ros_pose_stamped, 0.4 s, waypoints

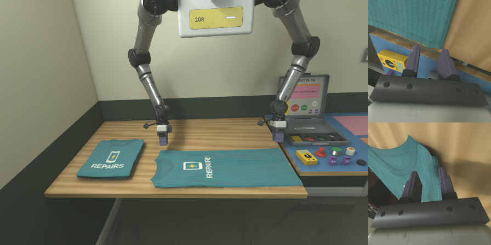R 28 -277 855, 34 0 -94, -94 1 -34, 34. L 33 345 854, 34 -1 -94, -94 1 -34, 34. Base. Camera 1034 -102 1497, -89 -5 -46, -2 100 -6
right_pose: {position: {x: 0.0278, y: -0.2770, z: 0.8552}, orientation: {x: -0.694, y: 0.700, z: -0.121, w: 0.120}}
right_gripper: {position: 0.0344}
left_pose: {position: {x: 0.0328, y: 0.3451, z: 0.8544}, orientation: {x: -0.693, y: 0.700, z: -0.122, w: 0.119}}
left_gripper: {position: 0.0342}
base: {forward: 0.0000, left: 0.0000, turn_left: 0.000}

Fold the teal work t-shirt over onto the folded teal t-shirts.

right_pose: {position: {x: 0.0299, y: -0.2762, z: 0.8692}, orientation: {x: -0.696, y: 0.702, z: -0.105, w: 0.104}}
left_pose: {position: {x: 0.0351, y: 0.3448, z: 0.8685}, orientation: {x: -0.696, y: 0.703, z: -0.106, w: 0.104}}
base: {forward: -0.0001, left: 0.0000, turn_left: 0.000}
